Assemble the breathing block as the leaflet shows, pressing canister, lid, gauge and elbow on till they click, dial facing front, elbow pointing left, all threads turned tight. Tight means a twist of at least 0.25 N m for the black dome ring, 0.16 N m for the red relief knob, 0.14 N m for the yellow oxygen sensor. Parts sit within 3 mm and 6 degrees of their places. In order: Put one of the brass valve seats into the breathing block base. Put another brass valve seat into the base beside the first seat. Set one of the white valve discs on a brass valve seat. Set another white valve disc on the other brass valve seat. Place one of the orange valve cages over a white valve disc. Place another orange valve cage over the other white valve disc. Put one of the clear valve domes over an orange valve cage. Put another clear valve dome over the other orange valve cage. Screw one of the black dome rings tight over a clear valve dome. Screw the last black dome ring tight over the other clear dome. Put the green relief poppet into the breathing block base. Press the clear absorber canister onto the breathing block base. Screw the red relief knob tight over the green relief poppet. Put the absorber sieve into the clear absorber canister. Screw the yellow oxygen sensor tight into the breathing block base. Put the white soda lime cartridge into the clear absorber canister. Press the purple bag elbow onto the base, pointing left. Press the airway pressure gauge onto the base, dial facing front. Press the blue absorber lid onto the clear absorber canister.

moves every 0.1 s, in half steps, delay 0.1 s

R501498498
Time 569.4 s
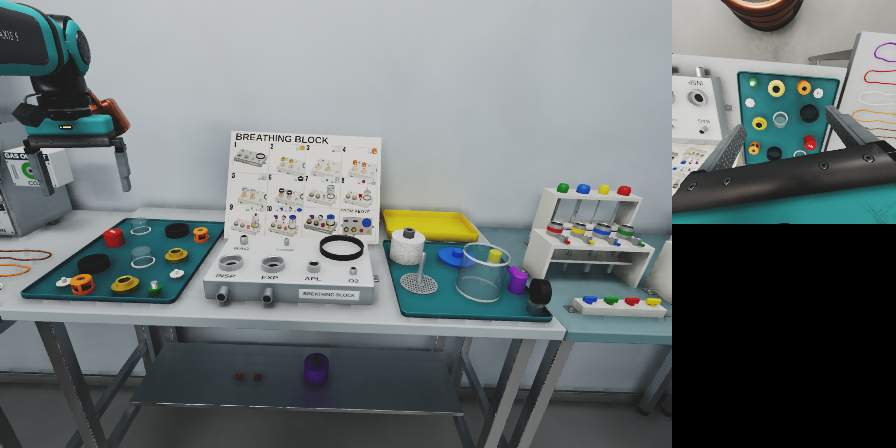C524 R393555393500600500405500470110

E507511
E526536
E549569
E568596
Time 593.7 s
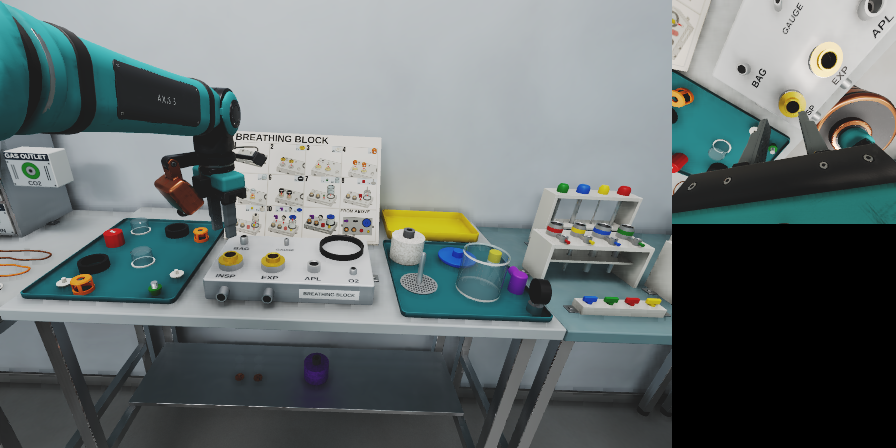C524 R445579404501600500573500431040

R374520508500530503500
R403546506500524503500
R434576504499516502500
R462592502
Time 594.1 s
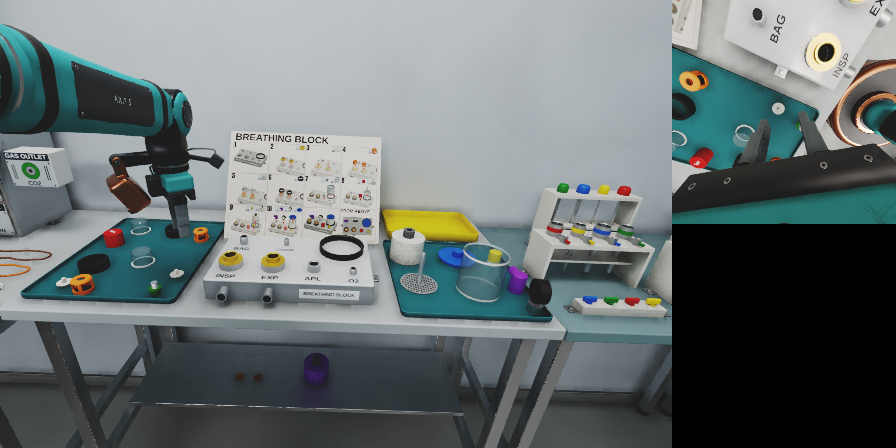C524 R424581406501600500559500419040

R481586499
R494562498502502501500
hold
hold
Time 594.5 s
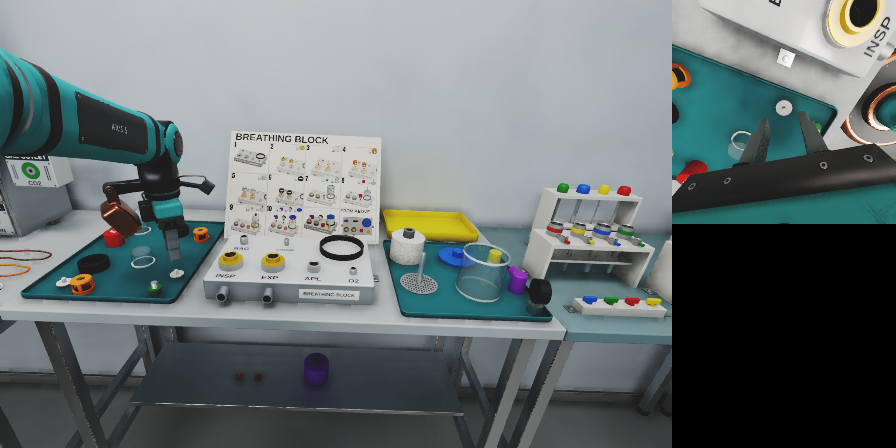C524 R419595406500600499556499417040

R499502497
hold
hold
R499516497500500500482
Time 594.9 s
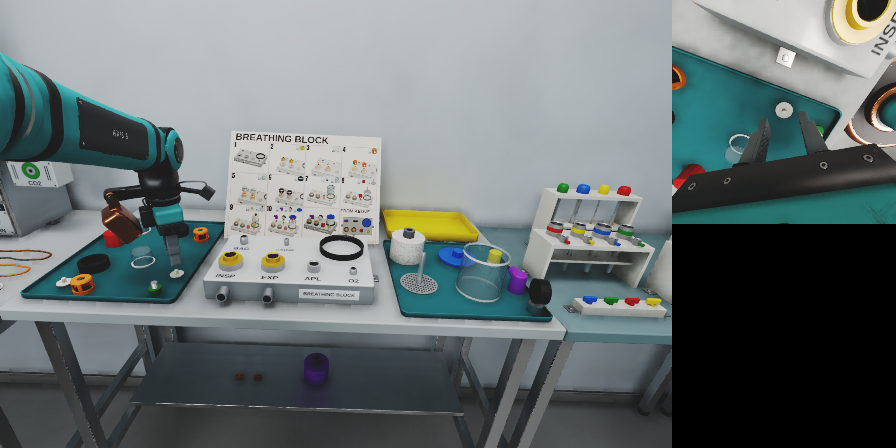C524 R419597406500600500556500417040

R499532497
R499546497
R500546500
R501532498
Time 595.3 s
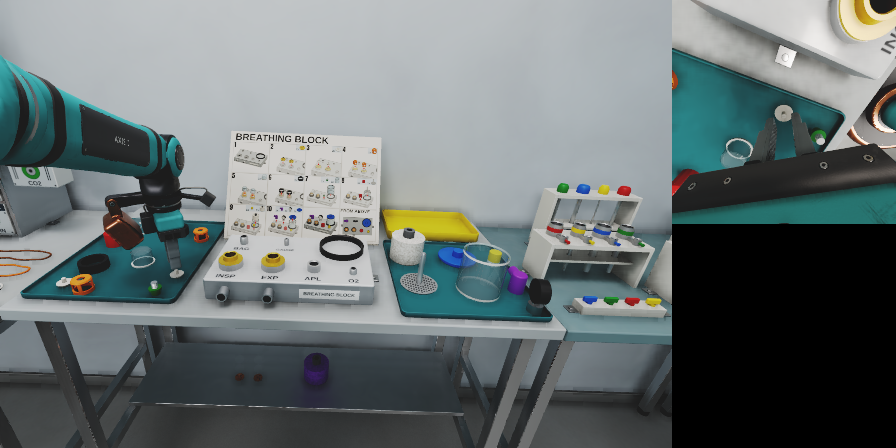C524 R419601406500600500556500417022

hold
R499504497
hold
hold
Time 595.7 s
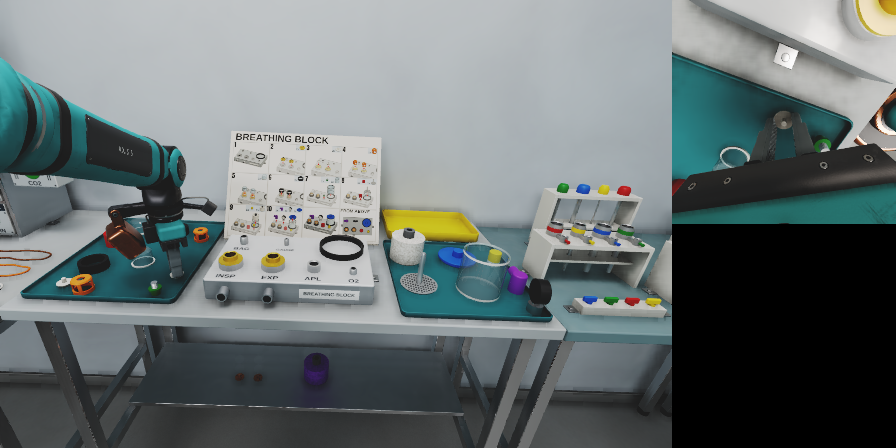C524 R419605406500600500556500417022

R500498500500500500485
hold
hold
hold
hold
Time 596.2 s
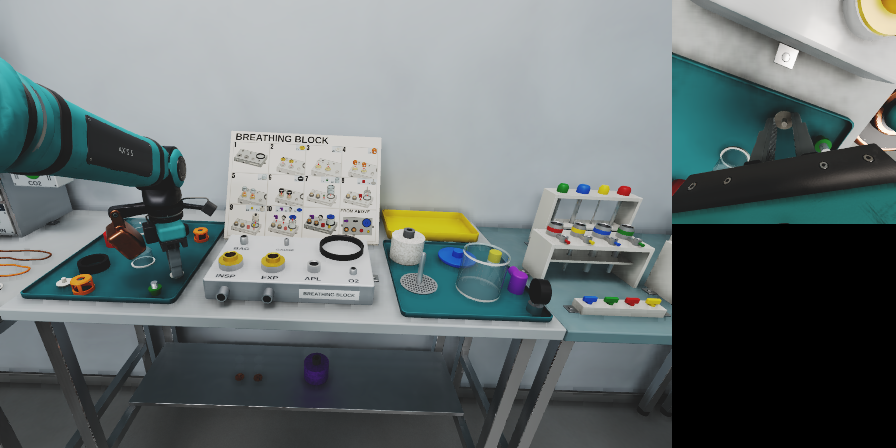C524 R419606406500600500556500417022

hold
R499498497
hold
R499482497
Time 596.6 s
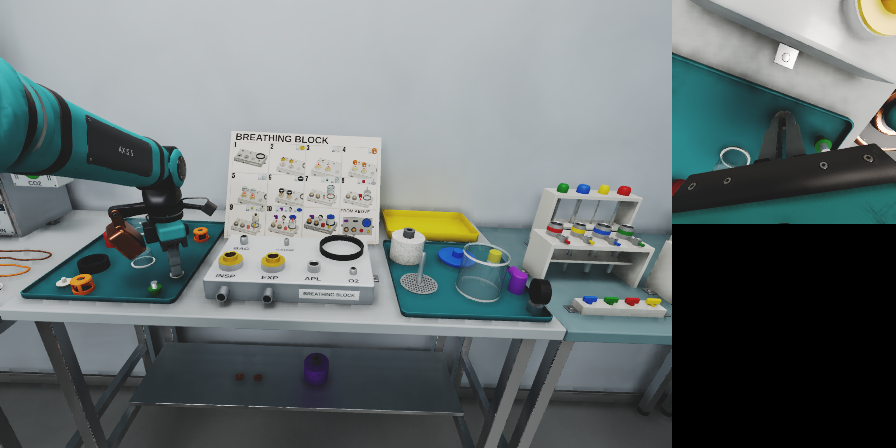C524 R419606406500600500556500417007

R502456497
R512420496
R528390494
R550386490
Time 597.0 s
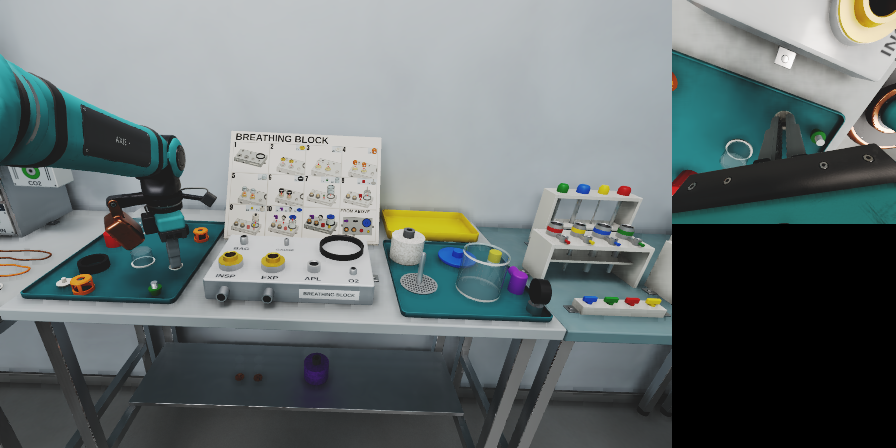C524 R420598406500600500556500417007

R571400487
R585432485
R587460486
R589482485
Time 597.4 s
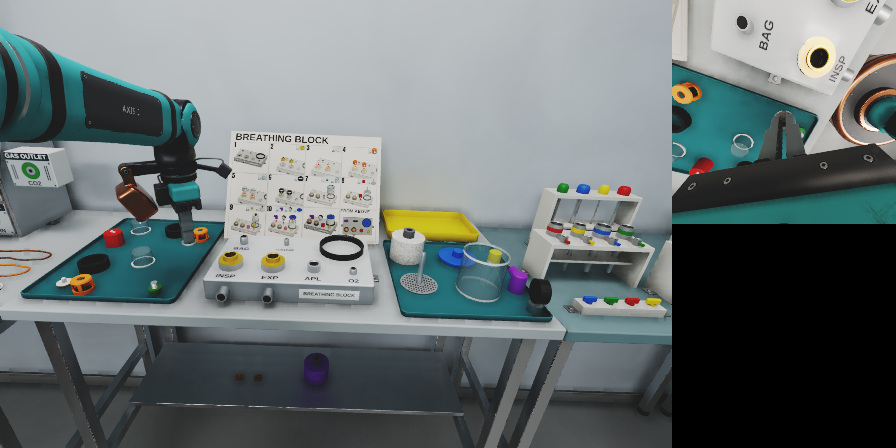C524 R431583404500600500556500417007

R596496482
R593508483
R579516486
R554516491
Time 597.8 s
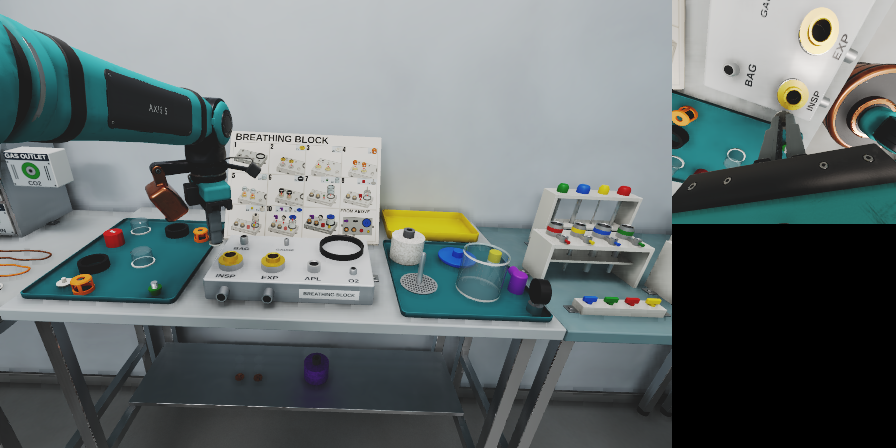C524 R446583402500600500556500417007

hold
R511504498
R502500497
hold
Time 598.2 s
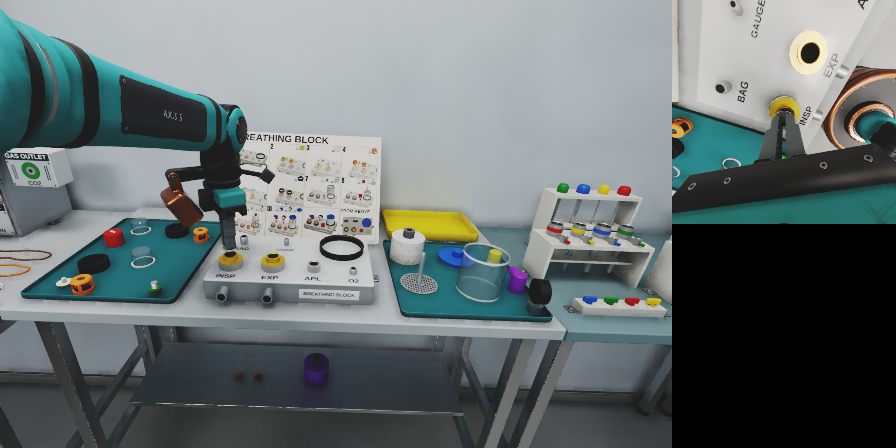C524 R451585401500600500556500417007

R499498497
hold
R499504497
R499510497
R499516497
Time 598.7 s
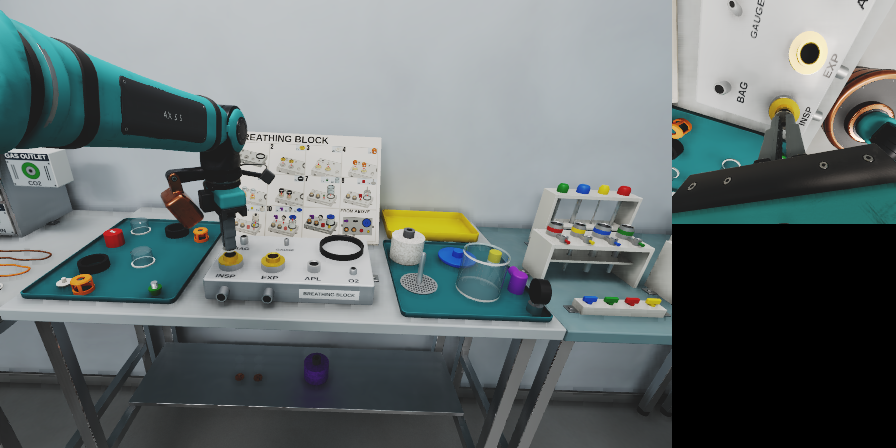C524 R451586401500600500556500417007

R499518497
R499514497
hold
hold
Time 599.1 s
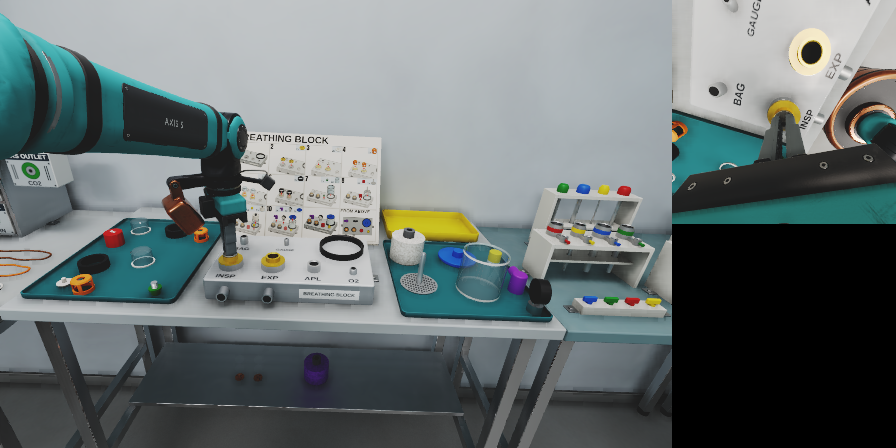C524 R451589401500600500556500417007

hold
R498500499500500500515
hold
hold
R499496497
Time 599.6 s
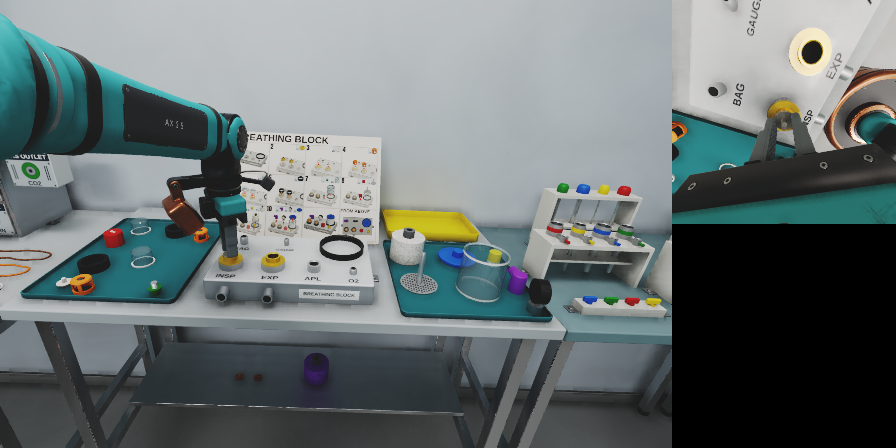C524 R451589401500600500556500417022

R495482497
R486454496
R458434494
R422428491
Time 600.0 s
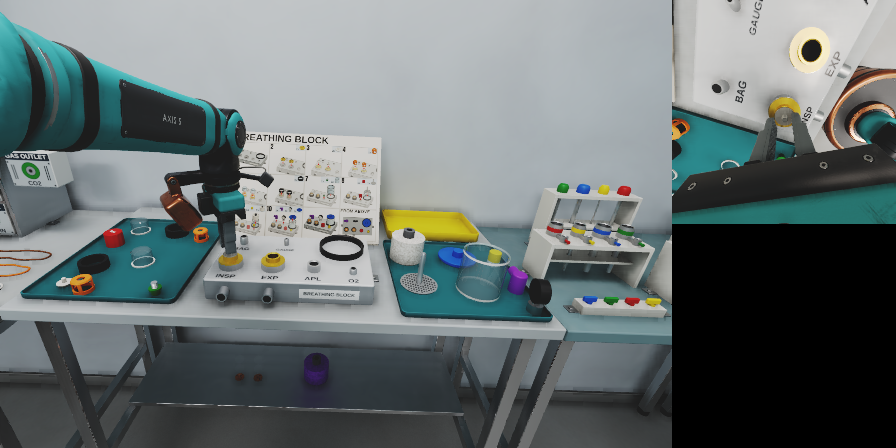C524 R450585401500600500556500417022

R382442489
R356462488500502500500
R341482485
R335492484
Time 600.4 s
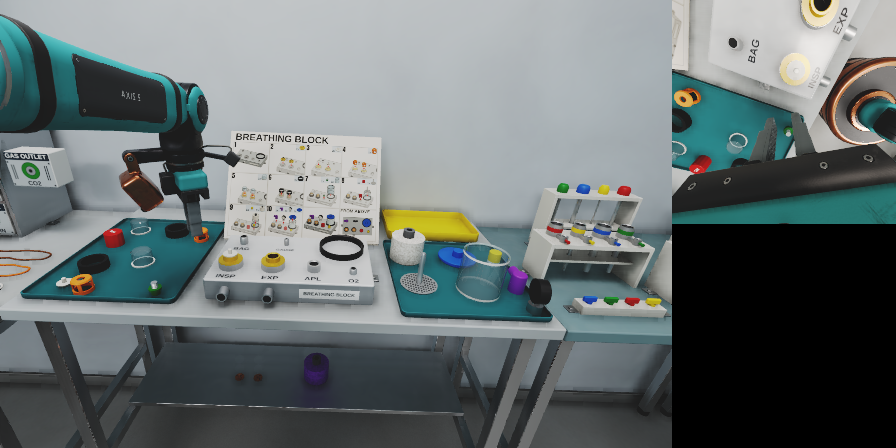C524 R432577400501600500555500417022

R333496484
R332498483501502503500
R333498484
R333500482
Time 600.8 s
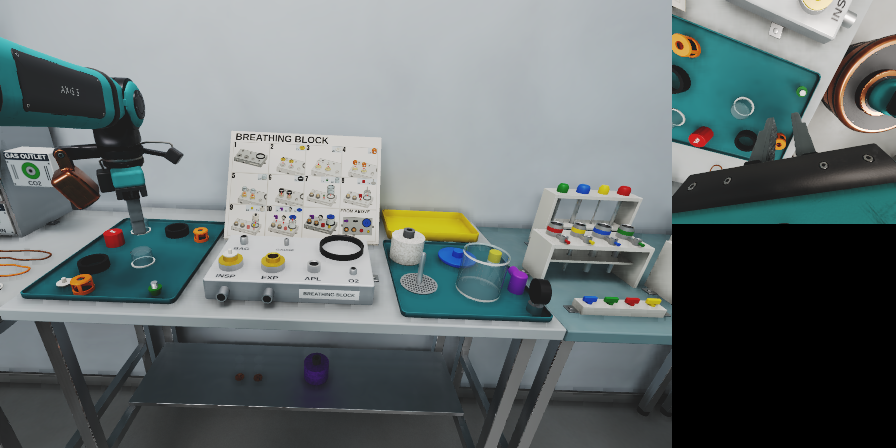C524 R406576398501600500554499416022

R337510483
R340530483499502502500
R359558486
R388586490
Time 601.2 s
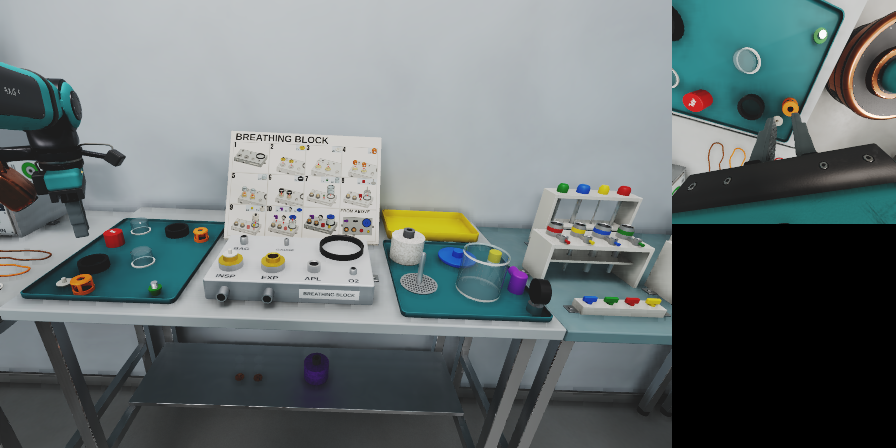C524 R380579395501600500554500416022

R424598492
R458592495
R481566497
R495538497
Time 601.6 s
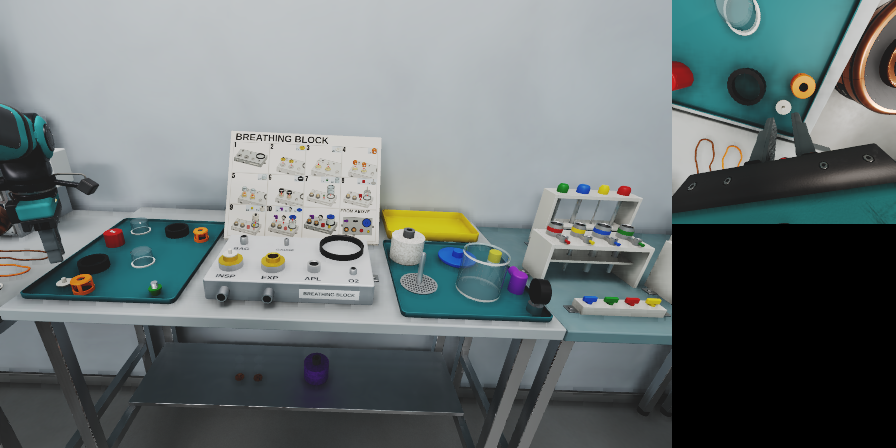C524 R367593394501600499553499415022

R499514497502500501500
hold
hold
hold
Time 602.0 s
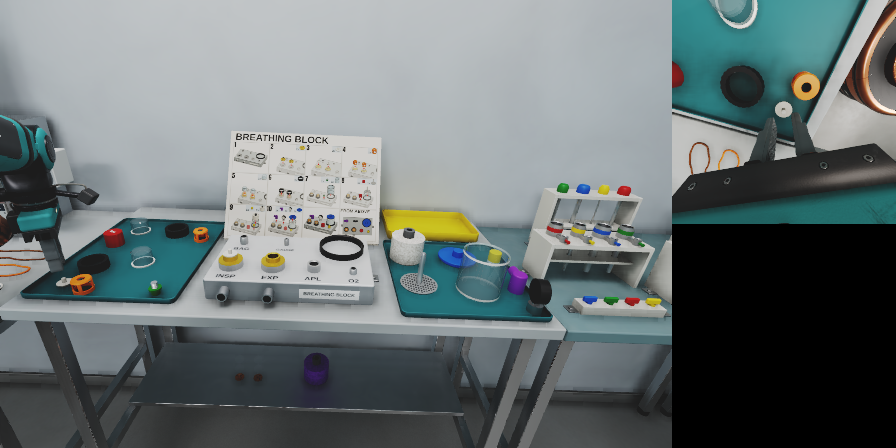C524 R367597394500600500553500415022

hold
hold
R503498499
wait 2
R503516499
R503534499
R503546499
R502546501
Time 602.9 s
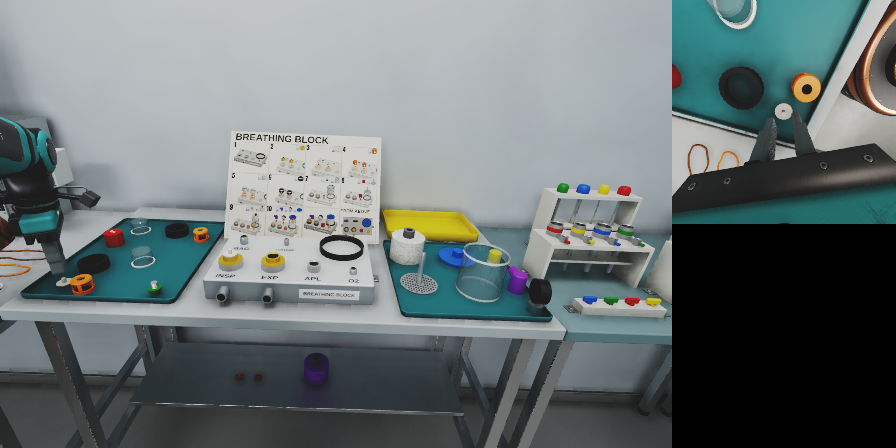C524 R367599394500600500553500415022

R501532498
hold
R501504498
hold
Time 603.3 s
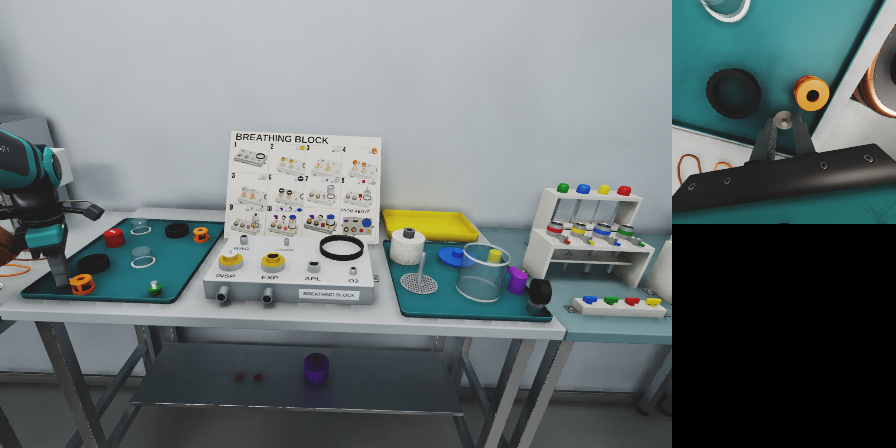C524 R367605395500600500553500415022

hold
R501498498500502500485
hold
hold
hold
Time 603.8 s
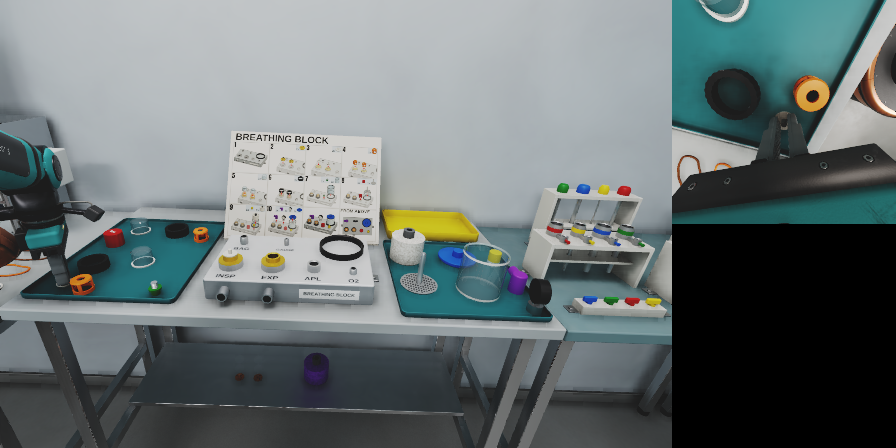C524 R367606395500600500553500415007

R503478499
R503446499
R519406500
R546378502
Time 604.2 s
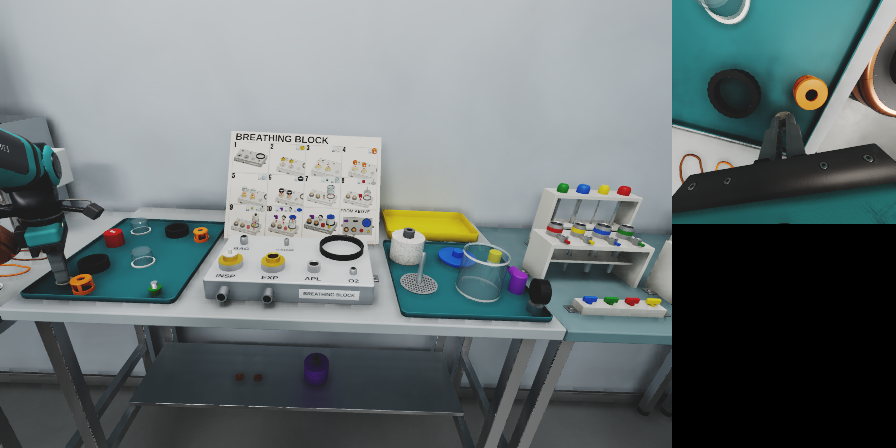C524 R367603395500600500553500415007

R582376504
R618394507
R646424508
R664454509
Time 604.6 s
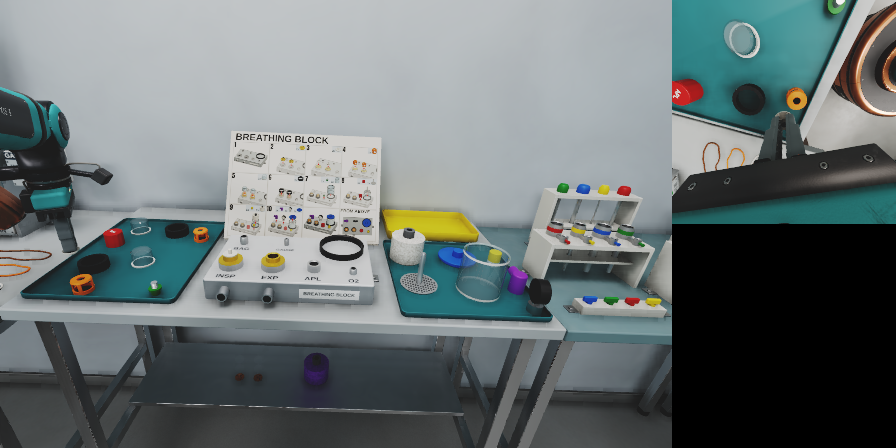C524 R378585395500600500553500415007

R672474510
R675488509
R677496510
R676498508
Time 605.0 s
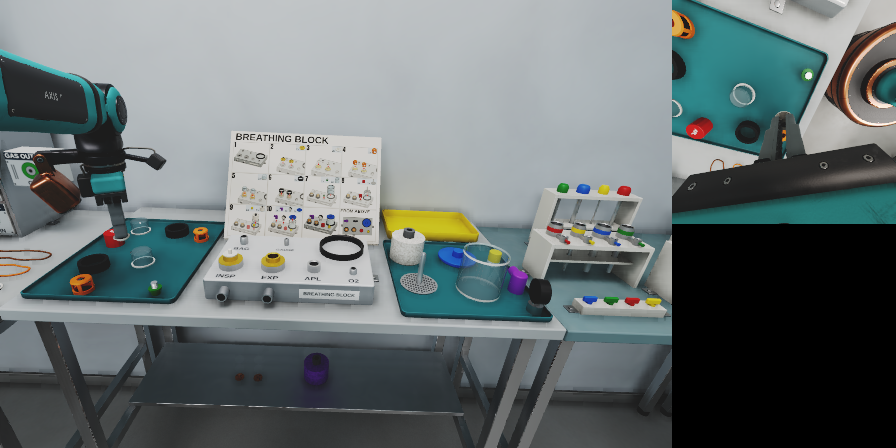C524 R404579397499600500553500415007

R678500509
R678500509
R677502511
R677502510
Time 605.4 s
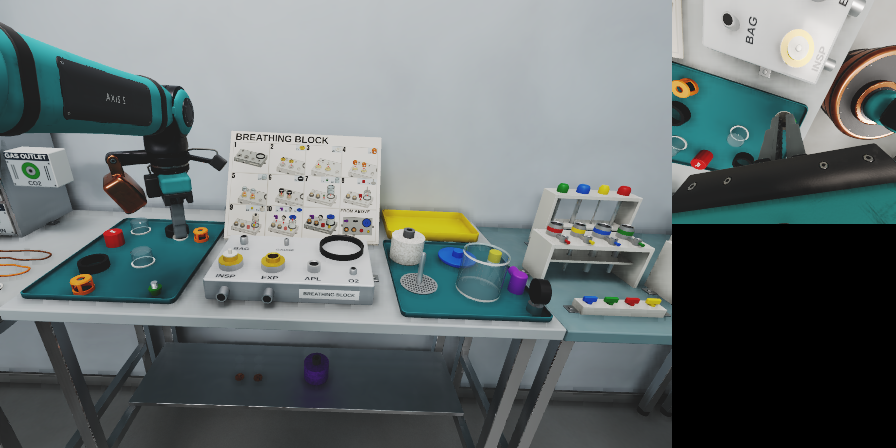C524 R432578399499600500553501415007

R672508510
R665514508
R641526504
R604536503
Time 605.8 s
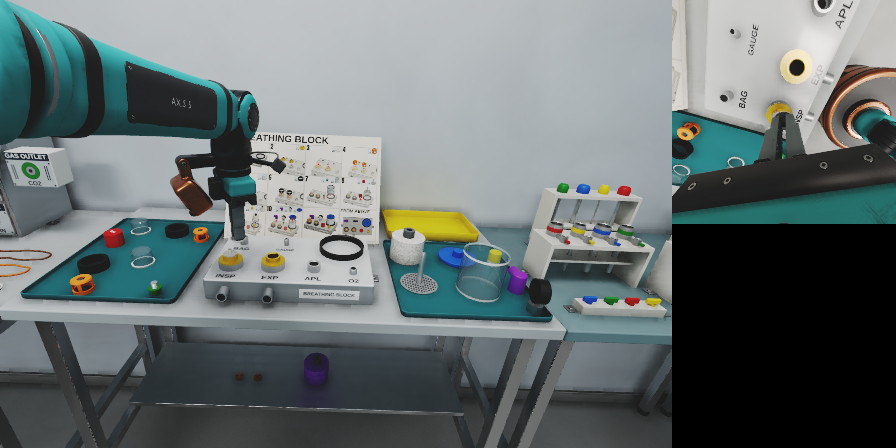C524 R460579401499600500553501415007

R564536502
R532524501
hold
hold
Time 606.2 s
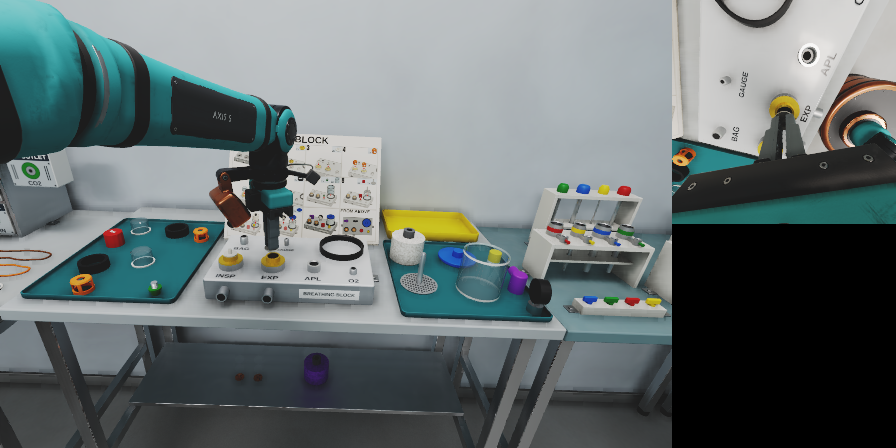C524 R473585402499600500553500415007

hold
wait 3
R497498498
hold
hold
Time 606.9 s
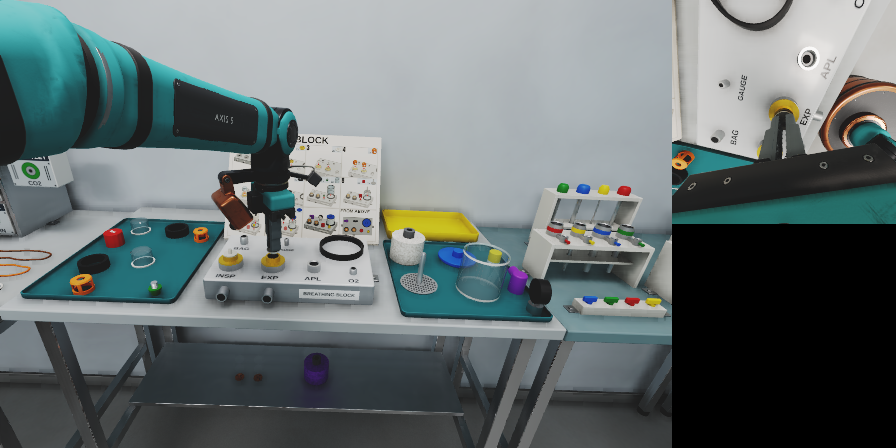C524 R474585402500600500553500415007

hold
hold
R497504498
R497510498
R497516498
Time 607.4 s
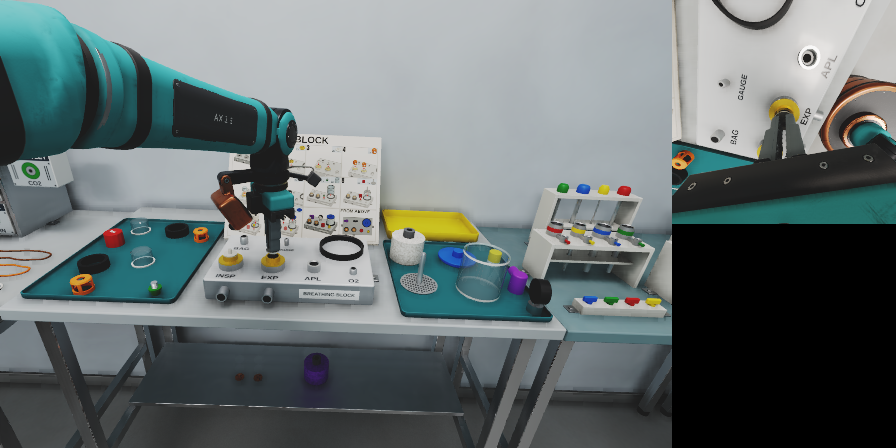C524 R473586402500600500553500415007

R498518496
R499514497
R499506497
hold
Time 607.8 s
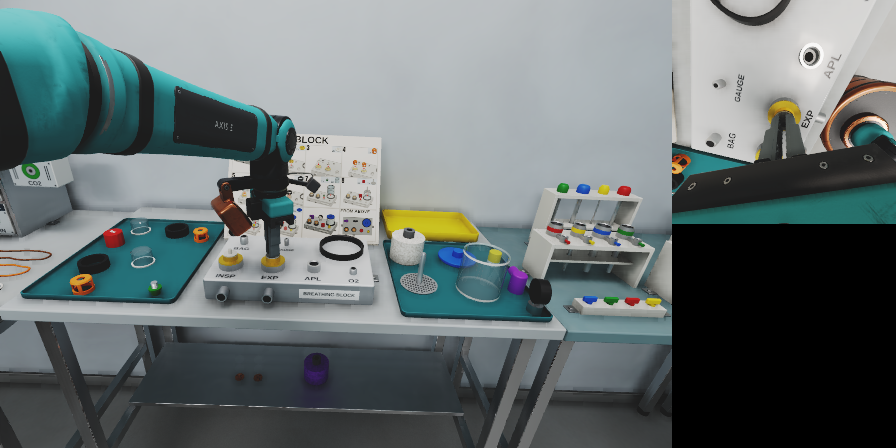C524 R473589402500600500553500415007

hold
R499500497500500500540
R499500497500500500540
R499500497500500500540
R499496497500500500521
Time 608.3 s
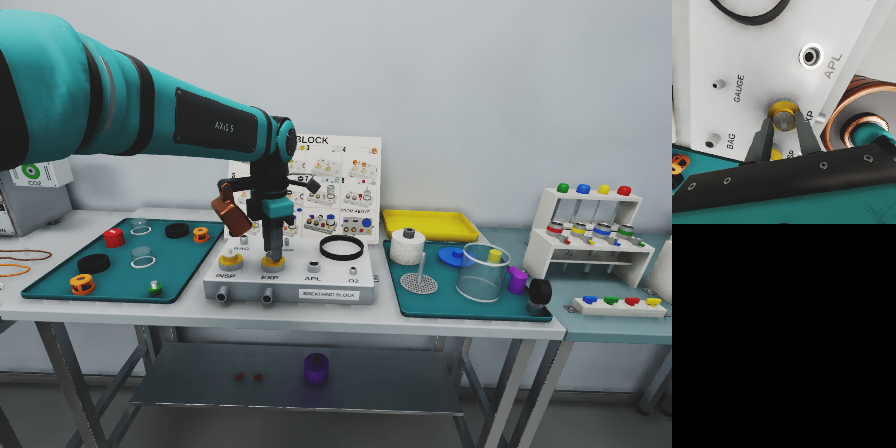C524 R473589401500600500553500415041

hold
R498496499
R494482501
R488454509
